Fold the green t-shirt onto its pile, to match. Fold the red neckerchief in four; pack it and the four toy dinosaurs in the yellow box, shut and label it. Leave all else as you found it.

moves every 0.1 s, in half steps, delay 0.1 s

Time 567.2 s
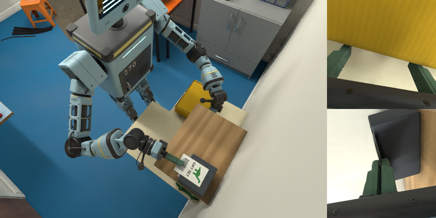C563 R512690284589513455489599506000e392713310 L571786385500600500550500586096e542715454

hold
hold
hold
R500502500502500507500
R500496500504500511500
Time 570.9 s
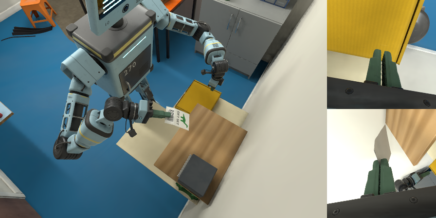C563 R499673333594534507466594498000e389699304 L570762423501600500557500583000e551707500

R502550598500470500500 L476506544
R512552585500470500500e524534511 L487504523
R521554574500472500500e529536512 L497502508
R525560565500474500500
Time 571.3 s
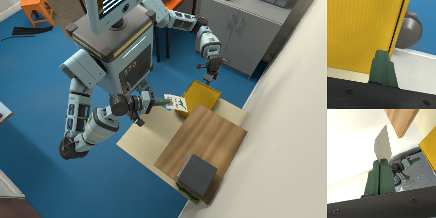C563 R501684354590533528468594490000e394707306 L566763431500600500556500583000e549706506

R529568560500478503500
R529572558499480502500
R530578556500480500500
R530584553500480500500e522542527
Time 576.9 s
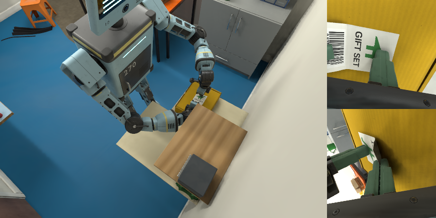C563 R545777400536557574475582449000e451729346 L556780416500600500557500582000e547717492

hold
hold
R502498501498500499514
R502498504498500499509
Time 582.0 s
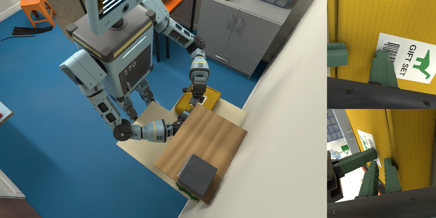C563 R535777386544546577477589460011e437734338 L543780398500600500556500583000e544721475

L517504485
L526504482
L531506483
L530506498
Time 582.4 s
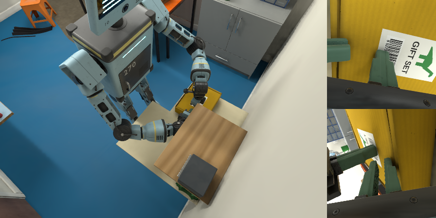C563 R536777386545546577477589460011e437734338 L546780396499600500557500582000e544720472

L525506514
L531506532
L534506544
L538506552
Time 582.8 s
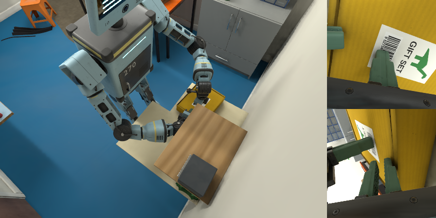C563 R536777386545546577477589460011e437734338 L551780398499600499557501582000e545719477

L540506553
L541506552
L536506548
L528506542
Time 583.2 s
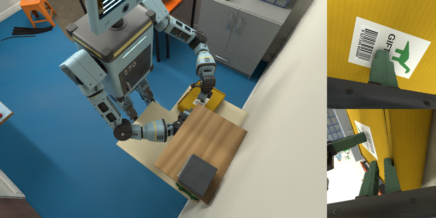C563 R536776387544546577477589460011e437734338 L558780408499600499557502582000e547717486

L520506536
L506506528
L492506524e494506521
L472506529e491510528
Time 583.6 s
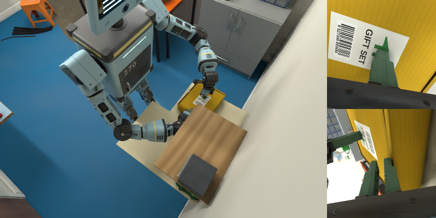C563 R536776387544546577477589461011e437734338 L560780415500600499557501582000e547716491

L459506534
L457504530
L464504523
L477506513
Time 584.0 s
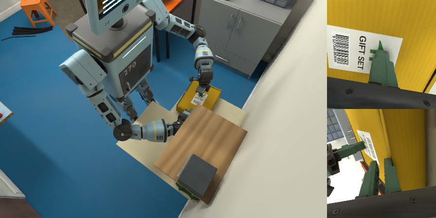C563 R535777387544546577477589460011e437734338 L553780420500600499557501582000e546717497

L486504499
L486504489
L480504480
L476504469
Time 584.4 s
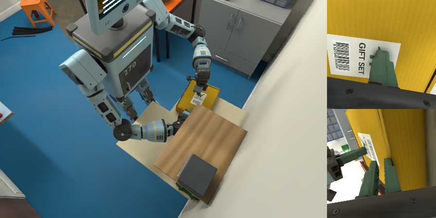C563 R535776387544546577477589460011e437734338 L551780420500600500556500583000e545718496

L473504464
L471504460
L470504454
L466504449
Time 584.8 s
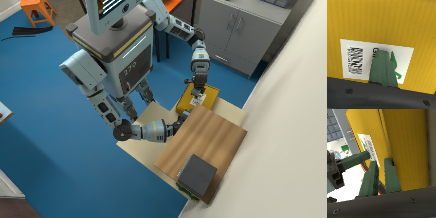C563 R535777386544546577477589460011e437734338 L545780413500600500556499583000e545720488

L465504447
L469504455
L477504464
L486504479
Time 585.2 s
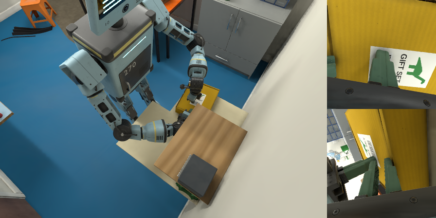C563 R535777386544547577477588460012e437734338 L539780403500600500556500583000e543722479

hold
L498504496
hold
L500502497
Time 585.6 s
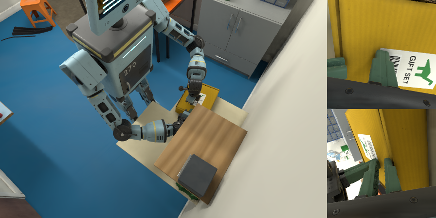C563 R535777386544547577477588460012e437734338 L538780402500600500557500582000e543722478

L500496497
L500484500500500500514
L503468502500500500509
L504456505500500500520
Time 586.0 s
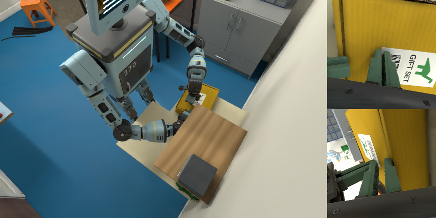C563 R535777386544546577477589460012e437734338 L538776401500600500557500582010e544721478

R500504500 L505446519e511486516
R497504498 L510438536500500500530
R495504494 L512436553
R493506489 L514432564500500500517
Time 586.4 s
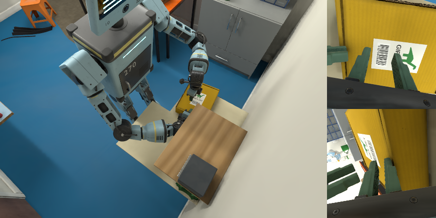C563 R535777386544546577477589460011e436734338 L540761410500600499557500582045e547717485

R494506488 L511434567
R494504488500500500506 L511436564502500501512
R495496491499500502503 L507440563e513456555
R495488491499502502504 L501442561502500501510e513448558
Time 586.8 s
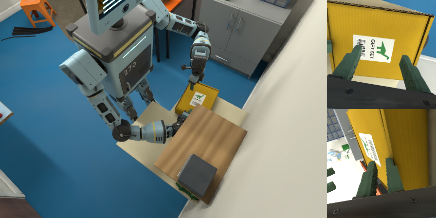C563 R534776384544546577477589460015e435734337 L542749423500600499557501583064e551708498

R493472489500504500500 L497444563e507450559
R485460486500506500514 L494448564502500501505
R466458476501510498500 L494458554
R446460468501516498511 L496472538
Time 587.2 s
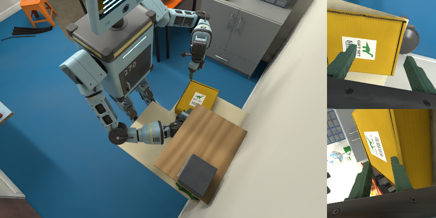C563 R530768381548546575476589461031e428732330 L541737436500600499556501583079e551699511

R428464462503518500500 L498486519
R419464460504518498509
R418468459504518498500
R422470460503518500506
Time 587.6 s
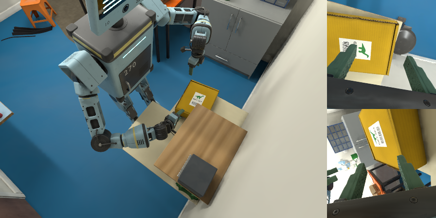C563 R514761372559544568471590467052e406729321 L540735438500600500556501583079e551697513

R425474462501518498500
R428476462501520498507
R428476462500522500500
R428476462500522500506
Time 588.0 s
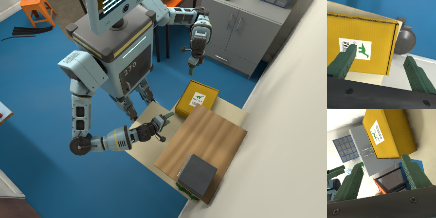C563 R497755363569544558467590472065e385720315 L541735438499600500556500583079e551697513

R427480461501520498500
R427482461501520498506
R425482462502522501500
R427484464502520501503
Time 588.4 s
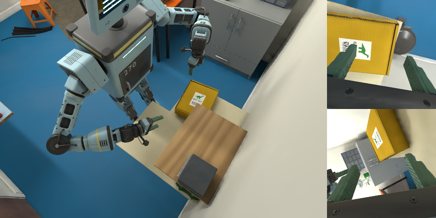C563 R481750355578543546463590478077e367704313 L541736438499600500556500583079e551697513

R441488469500516500500
R459494478500512500500
R480498487500506500500 L500500500
R495500496500502500500
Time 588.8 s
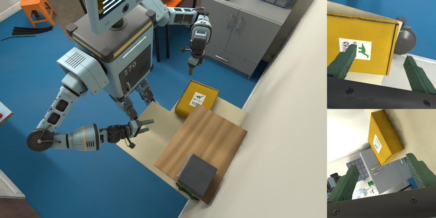C563 R471748349581544538461590481080e358692313 L540735438499600500556500583079e551697513

hold
hold
hold
hold
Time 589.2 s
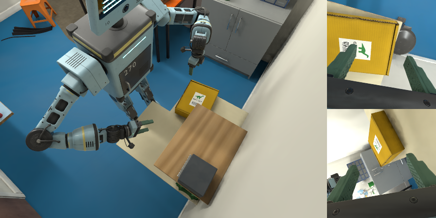C563 R471748349581544538461590482080e359692313 L540735438500600500556500583079e551697513

hold
hold
hold
hold
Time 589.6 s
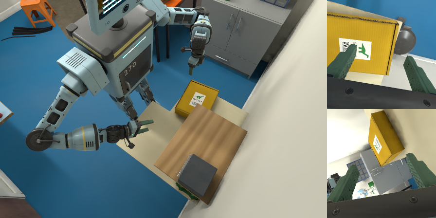C563 R472748349581544538461590481080e359692313 L540735438500600500556500583079e551697513

hold
hold
hold
hold
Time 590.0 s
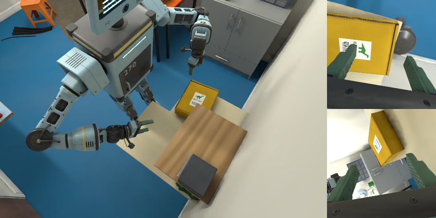C563 R472748349581544538461590481080e359692313 L540735438500600500556500583079e551697513

done
